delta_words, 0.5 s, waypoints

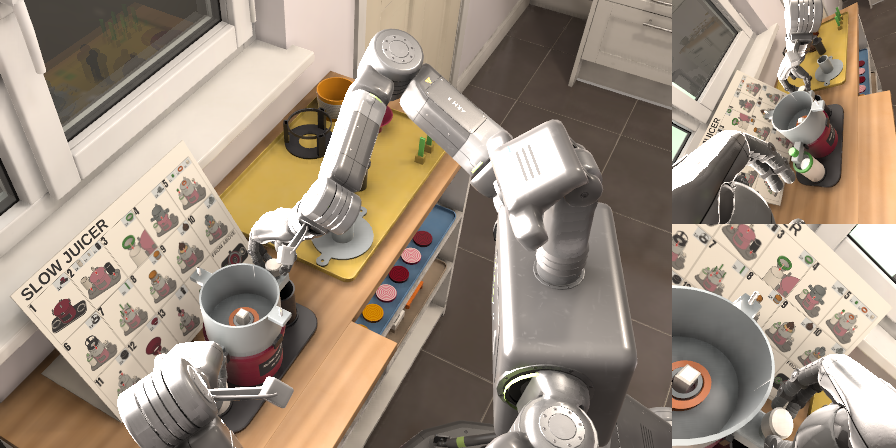R -104 987 805, -1 100 1, -87 -1 50, 21, tips 15 30 124, 24 67 125, 6 66 125, -11 42 56, -22 42 51. L -149 808 438, 0 100 1, 10 1 -100, 34, tips 15 -23 124, 24 -72 125, 6 -71 125, -10 -40 66, -21 -39 60. Base. Camera 1957, 0 74 68, 100 0 0

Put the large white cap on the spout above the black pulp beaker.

R right 2 down 13 tipaway 0 close 15t501513496i499493498m500493497r500500500l500500500 L left 25 down 68 away 90 ccw 16 open 2t500501500i500499500m500499500r500500501l500500500 B500500500
